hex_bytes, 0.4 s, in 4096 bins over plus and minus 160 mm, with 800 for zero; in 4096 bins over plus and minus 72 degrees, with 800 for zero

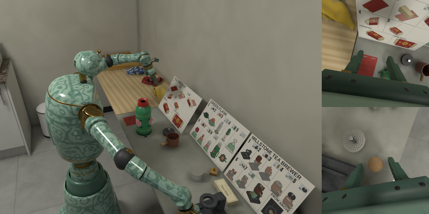R 168 1090 709, 34 91 -25, -60 0 -80, 61. L -39 835 1773, 33 93 16, 43 0 -90, 58. Base. Camera 1908, 1 51 86, 100 -1 0

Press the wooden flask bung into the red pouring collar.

7B47FB8A9800800800711800800800800800800792800800800
